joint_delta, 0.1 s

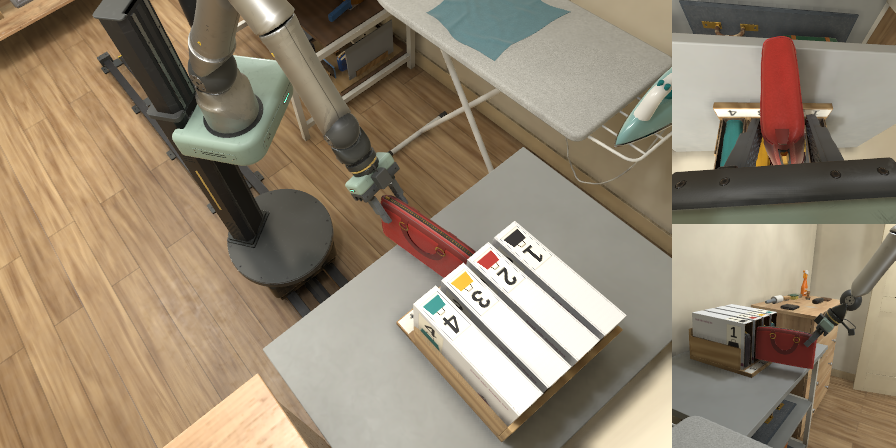R joints 19 25 -2 126 12 -8 -8, 533 -203 147, 53 -25 -81, 43 90 0, 47. Torso joints 545. Base. Camera 714 -774 1142, -26 44 -86, 95 29 -13

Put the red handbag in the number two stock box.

R395518412474568511502490
